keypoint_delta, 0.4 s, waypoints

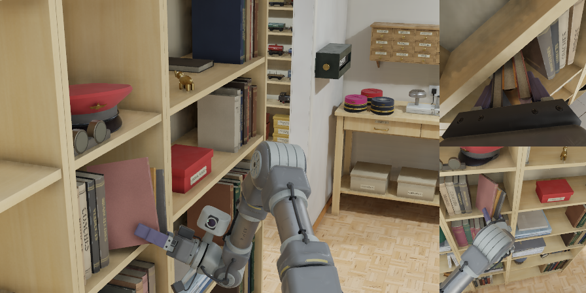R -181 643 1338, -90 -42 9, 6 -32 -95, 58. Camera 686, 0 31 95, 100 0 0

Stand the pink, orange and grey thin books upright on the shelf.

R469501468515494504488536578
